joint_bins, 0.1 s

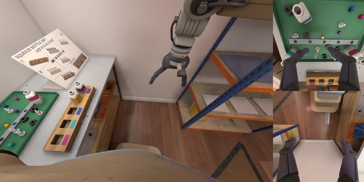R joints 121 5 -103 84 -84 30 77, 397 -99 1067, 0 0 -100, 0 100 0, 126, tips 0 -74 146, 0 74 147. L joints 138 49 97 72 55 39 -34, 150 734 985, 3 -1 -100, 99 14 3, 54, tips 0 35 146, 0 -35 146. Torso joints 515. Base. Camera 95 12 1377, 61 6 -79, 11 -99 0

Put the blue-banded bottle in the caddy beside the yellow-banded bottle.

128 128 128 128 128 128 128 255 128 128 128 128 128 128 143 147 128 99 119 148 144 110 128 128 128 128 128 128 128 128 128 128
